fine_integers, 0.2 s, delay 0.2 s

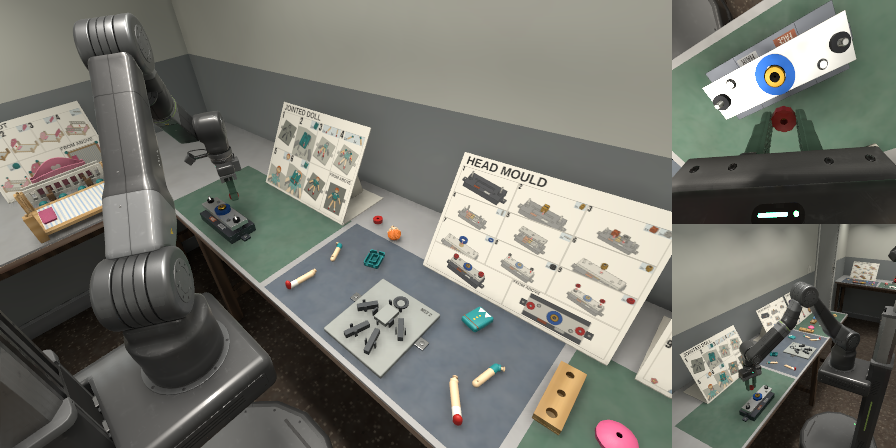R 426 441 101, 0 -1 -100, 37 93 -1, 28. Base. Camera 35 -532 687, 50 62 -60, 72 -69 -11
42570,44058,10113,5907,30832,-137,2797,0,0,0

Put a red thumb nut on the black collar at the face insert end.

38404,52447,10678,689,31429,-39,0,1,-1,0
